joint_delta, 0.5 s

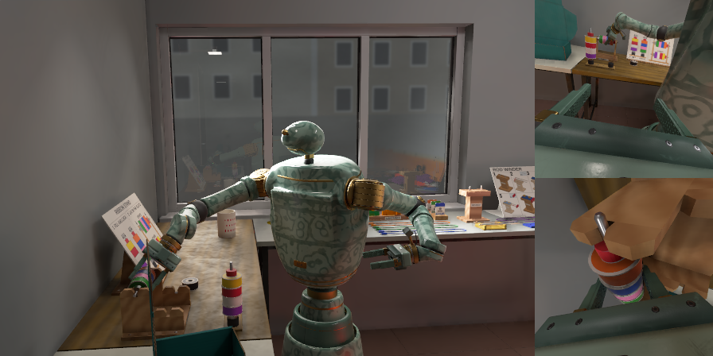R joints 81 25 -71 76 54 -79 21, 732 -167 942, 74 -6 -68, -54 54 -64, 59. L joints -66 5 51 137 164 -93 103, 149 285 943, 62 -77 -15, -78 -63 -4, 110. Torso joints 274. Base. Camera 1376 880 1419, -75 -64 -14, -65 76 -2

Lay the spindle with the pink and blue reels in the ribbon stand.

R495498498495492508499492 L500500500500499500500500 B500500500
